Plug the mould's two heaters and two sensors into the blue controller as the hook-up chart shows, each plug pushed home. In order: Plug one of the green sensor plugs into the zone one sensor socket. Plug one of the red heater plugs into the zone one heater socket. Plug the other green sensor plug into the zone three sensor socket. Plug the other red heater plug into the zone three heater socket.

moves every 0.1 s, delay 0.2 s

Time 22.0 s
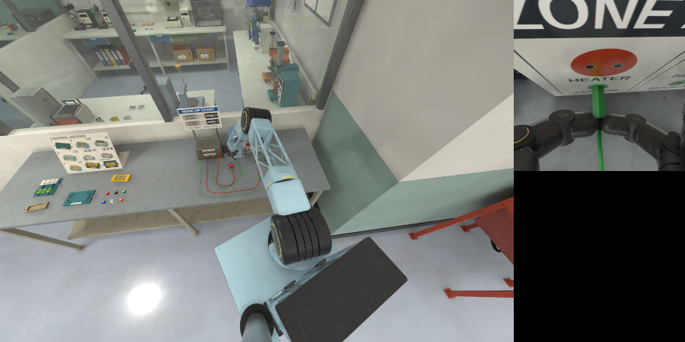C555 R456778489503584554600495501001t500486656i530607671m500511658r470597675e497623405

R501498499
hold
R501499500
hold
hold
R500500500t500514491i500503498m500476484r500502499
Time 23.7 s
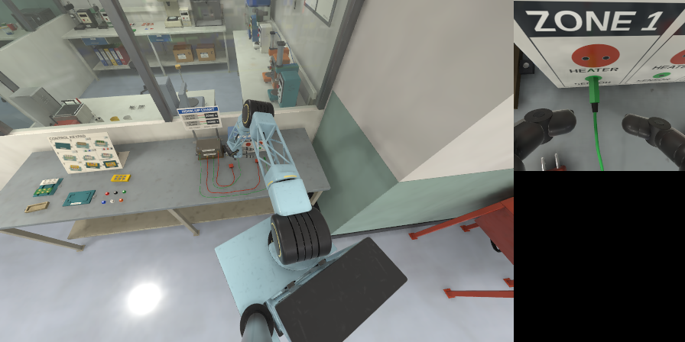C555 R459770483504584555600495501050t500462659i530624657m500535660r470621660e499615405

R551500488499501497500
R551500489500501498500
R551500489500501498500
R550502489500501498500
R545507491499501498500
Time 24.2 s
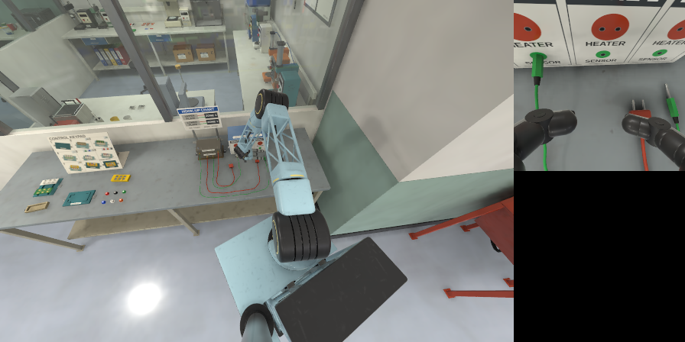C555 R481767475507583555600492500049t500463658i530625657m500535660r470625657e513605406

R538512492
R523516495500501499500
R509516498
R500511500
R499505500
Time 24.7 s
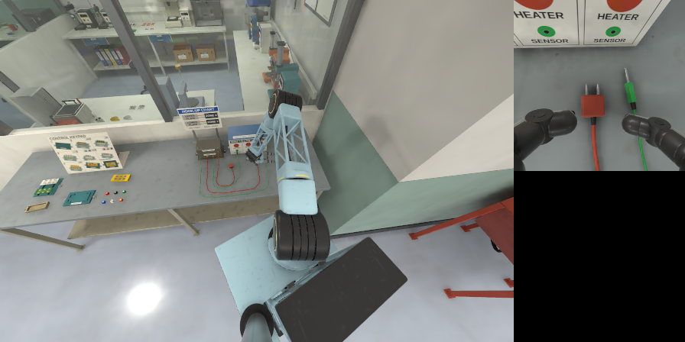C555 R499772471510584554599490498049t500463658i530625657m500535660r470625657e527606407

hold
hold
hold
R499507506
R498515511499500500500
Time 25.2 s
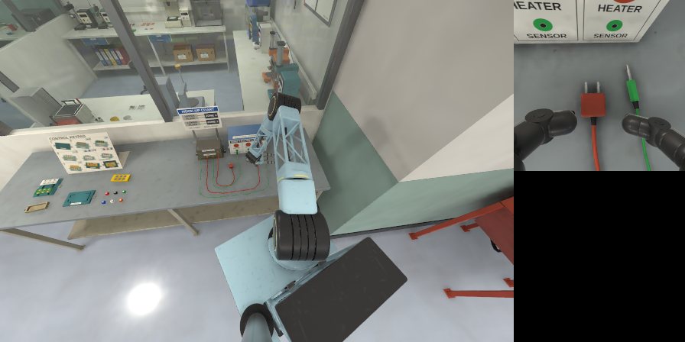C555 R499774471510583554599489498049t500463658i530625657m500535660r470625657e527609407

R499521510
R499521505
R501516500
R500509499
R500504500
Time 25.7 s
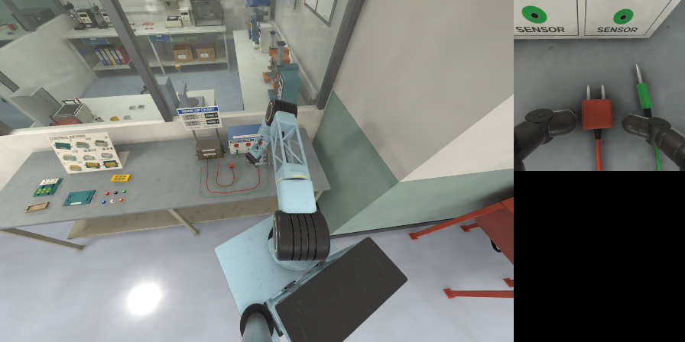C555 R499783474510584553599489498049t500463658i530625657m500535660r470625657e525617408

hold
hold
R500500500500500500500t500502500m500496500
R500498500t500503500m500494500
Rm500495500
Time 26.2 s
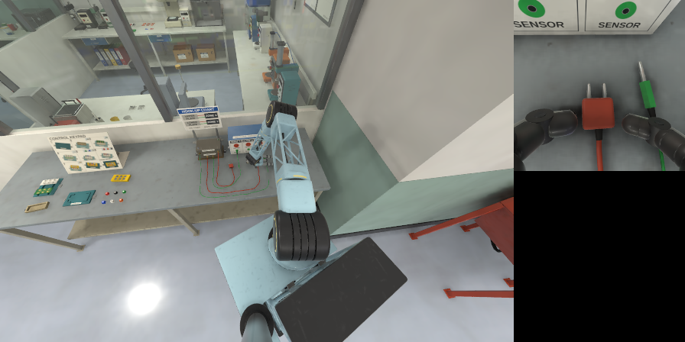C555 R499784474510584553599490498048t500464657i530625657m500535660r470625657e525619408

Rt500504500m500495500
Rt500506500m500495500
Rm500495500
Rm500495500
Rt500501499i500499501m500495498r500499500
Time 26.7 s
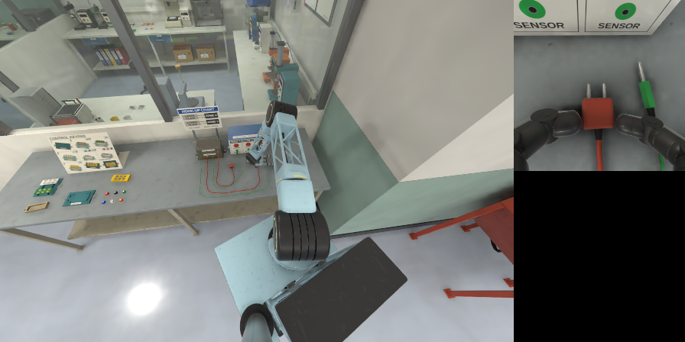C555 R499784474510584553599490498035t500470657i530625657m500527660r470625657e525619408

Rt500508496i500495504m500484492r500496503
Rt500514493i500493506m500475486r500493506
Rt500517492i500493506m500474485r500492506
R500498500t500519491i500492506m500473486r500492506
R500492500i500492506m500474487r500492506
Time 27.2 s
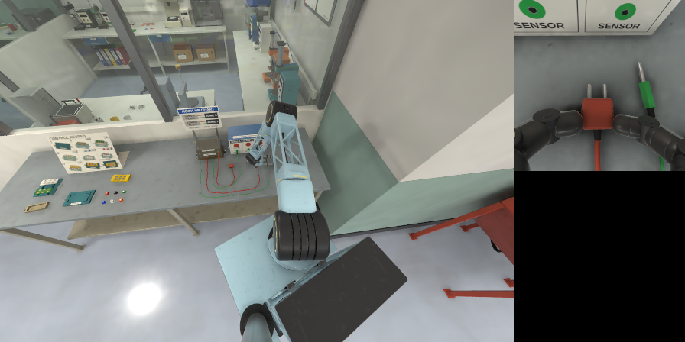C555 R499784474510584553599490498030t500471657i530620661m500524658r470620661e525619408

R500484500i500492506r500492505
R500474499i500492505r500492505
R500466499500499501500i500492505r500492505
R497460501i500494504r500492505
R492461502499499501500i500493504r500492505
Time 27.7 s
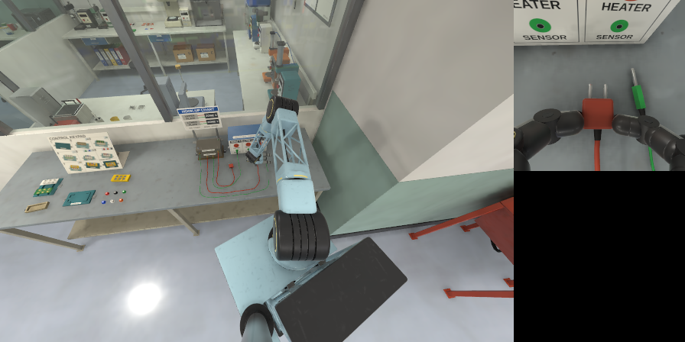C555 R499776474510584554599490498029t500471658i530608670m500524658r470607669e525613407

R476471503499498501500i500495503r500491504
R462484505499497501500i500498501r500494503e478489497
R454493506500497501500i500498501r500495502e472499498
R454496507500498502500
R453497506500498502500
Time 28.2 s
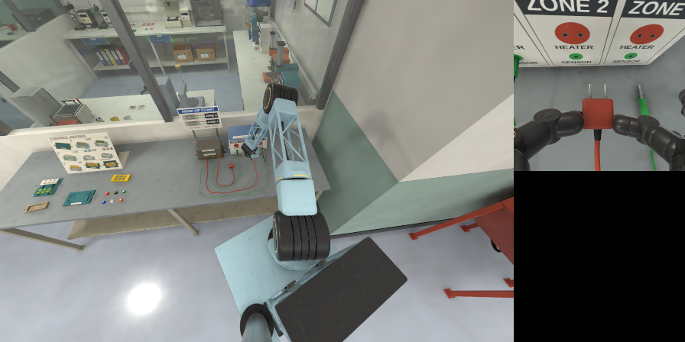C555 R488761476506584553600492502029t500471658i530601674m500524658r470596676e521598405

R454497506499497501500
R455497507499497501500
R458497508500498502500
R471498510
R485499511500499501500
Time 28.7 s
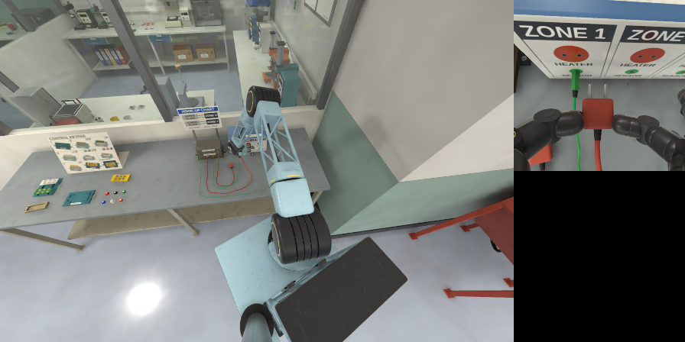C555 R464760479501585553600495506029t500471658i530600675m500524658r470594676e505600403

R495499509
R499499504
hold
R499500500
R500500500t500519490i500499500m500474488
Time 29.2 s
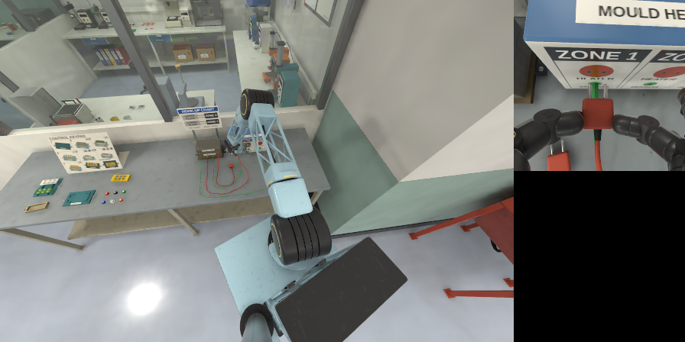C555 R457760483500585553600496508029t500471658i530600675m500524658r470594676e498602402

hold
hold
Ri500497501
R500500501
R499500503
R499500505
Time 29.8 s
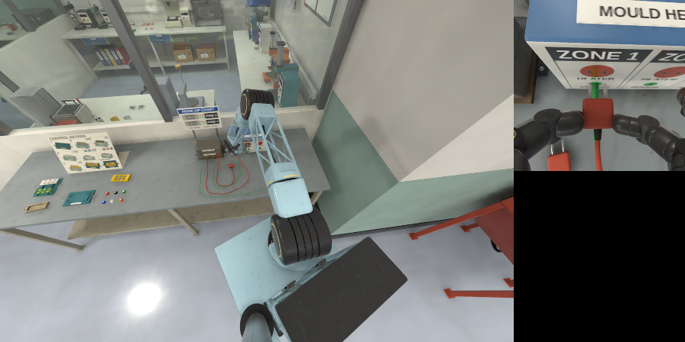C555 R457760483499585553600496508029t500472658i530598675m500524659r470594676e498602403

R499500505
R499500506
R499500506
R500500505
R500500505
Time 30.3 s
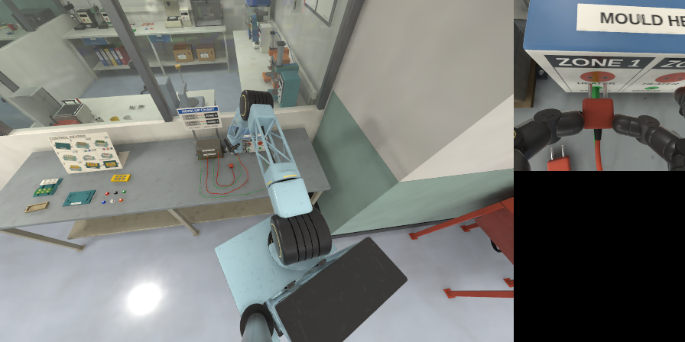C555 R457760486499585553600496508029t500472658i530596676m500524659r470594676e497603402

R499499506
R499499506
hold
R500499502
hold
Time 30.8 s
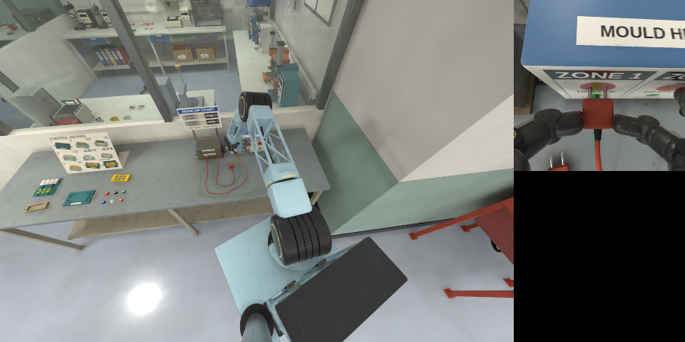C555 R457760489499585553600496508029t500472658i530596676m500524659r470594676e496604402

hold
R500500501
Rt500519489i500515492m500474488r500514493
Ri500517490r500517491
Ri500516490r500517490
Ri500516489r500516489
Ri500513490r500515488
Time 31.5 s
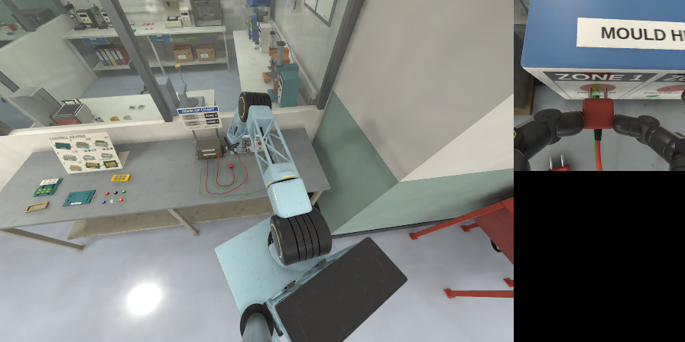C555 R457760489500585553600496508029t500472658i530603672m500524659r470601673e496604402

Ri500511491r500513490
hold
Ri500506495
hold
hold
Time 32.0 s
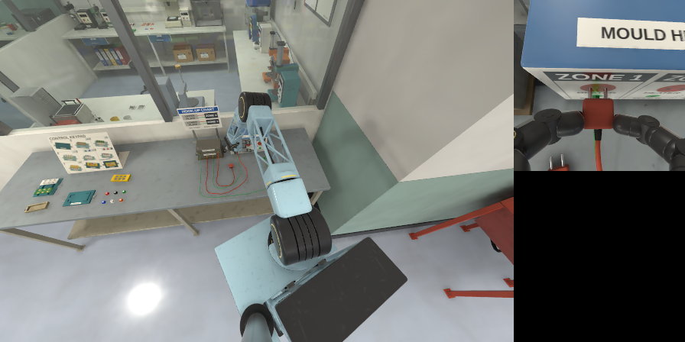C555 R457760489500585553600496508029t500472658i530623659m500524659r470626656e496604402

R500500502
R500500505
R500499507
R499499508
R499500507
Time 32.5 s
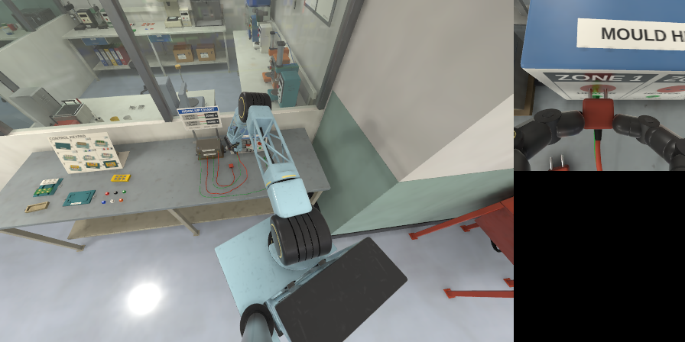C555 R456760489500585553600496508029t500472658i530627655m500524659r470626655e496605403

R499500507
R499500509
R499500510
R499499510
hold
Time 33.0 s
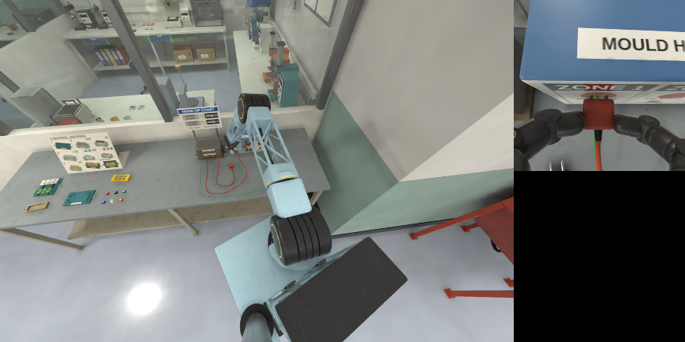C555 R456760492500585553600496508029t500472657i530627655m500524659r470626655e495606403

R500499505
R500499503
R501499501
R501499499
R501500499
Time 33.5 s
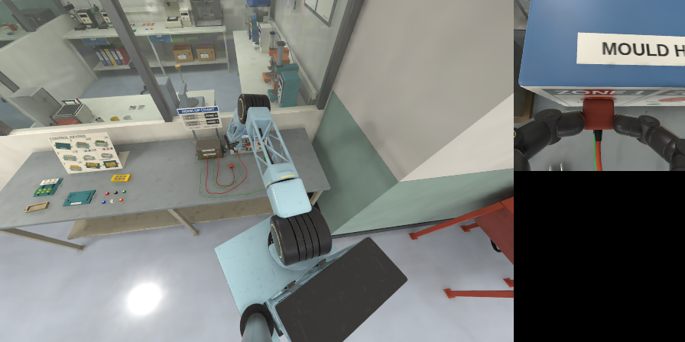C555 R456760492500585553600496508029t500472657i530627655m500524659r470626655e495606403

R501500499
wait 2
R500500500500500500500t500510495m500486495
R500500500501499500500t500501500m500499500
Rt500499500m500499500
Rm500499500
